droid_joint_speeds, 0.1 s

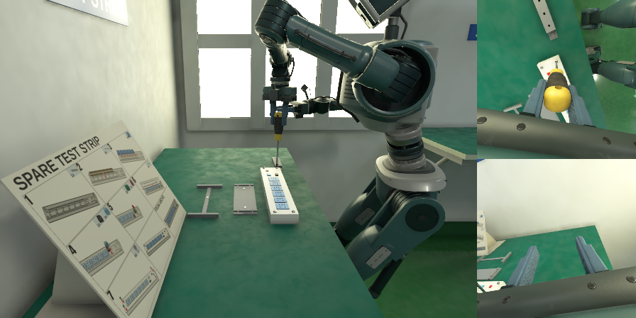R joints -51 55 29 136 -47 3 -77, 397 -295 204, 90 44 -6, 44 -90 -2, 58. L joints 116 10 -107 106 -67 74 -21, 354 -22 203, 0 2 -100, -94 35 1, 32. Torso joints 386. Base. Camera 208 1062 402, 25 -92 -30, -97 -26 0

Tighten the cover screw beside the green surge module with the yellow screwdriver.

[0.00, 0.01, 0.00, 0.00, 0.00, -0.01, 0.00, 0.47, -0.25, 0.09, 0.26, 0.05, -0.24, 0.25, -2.10, 1.00, -0.001, 0.000, 0.000, 0.00]
